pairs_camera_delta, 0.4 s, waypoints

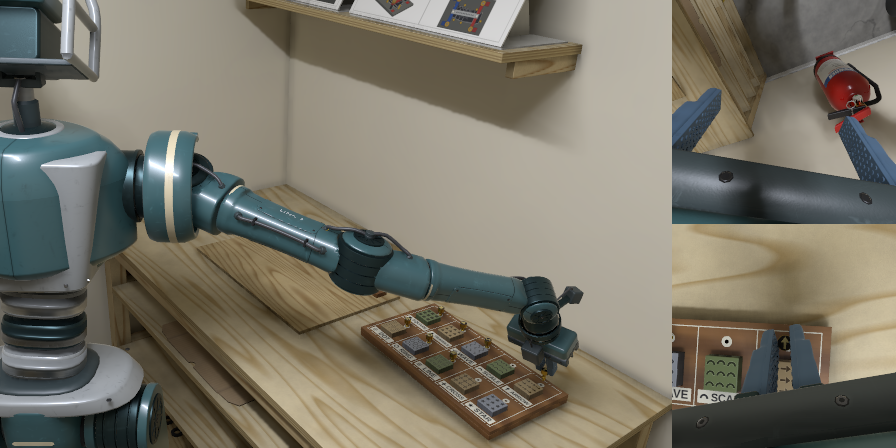R 384 259 1293, 28 65 70, 75 30 -59, 12. L -638 -278 1312, -5 91 41, -100 -2 -8, 110. Base. Camera 1688, 5 -91 -41

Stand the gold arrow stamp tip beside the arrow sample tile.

R: position x=-3 y=+4 z=-1 grip=-5 | L: position x=+0 y=+0 z=+0 | base forward=+0 left=+0 turn_left=+0.0
